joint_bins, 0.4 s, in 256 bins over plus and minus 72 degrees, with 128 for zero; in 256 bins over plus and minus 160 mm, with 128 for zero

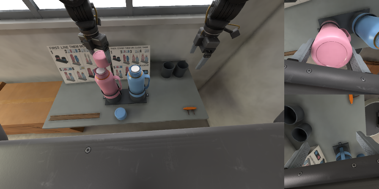R joints 131 36 -127 109 -69 27 -109, 501 -303 362, 0 0 -100, -100 7 0, 110. L joints 124 19 -120 97 -69 29 141, 540 180 354, -1 0 -100, -41 -91 0, 78. Torso joints 735. Base. Camera 117 -5 693, 49 -3 -87, -6 -100 0

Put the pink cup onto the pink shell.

128 128 128 128 128 128 128 255 128 129 129 131 128 127 130 168 128 128 128 128
